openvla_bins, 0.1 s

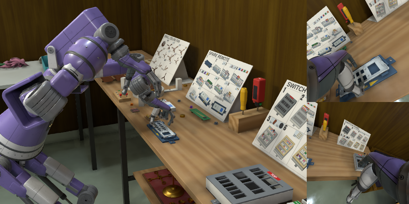R -42 -34 1253, 3 94 34, 99 3 -16, 96, tips 15 -12 123, 21 106 124, 4 106 125, -13 107 122. L 40 107 1665, 0 96 30, -94 11 -33, 35, tips 16 -12 116, 15 -80 116, 6 -45 63, -10 -43 55. Base. Camera 696, -3 -94 -34

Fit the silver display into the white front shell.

128 128 128 128 128 128 255 128 128 128 128 128 128 128 128 128 128 128 128 135 113 127 128 125 126 95 128 128 128 128 127 128 128 128 130 128 128 130 128 128 128
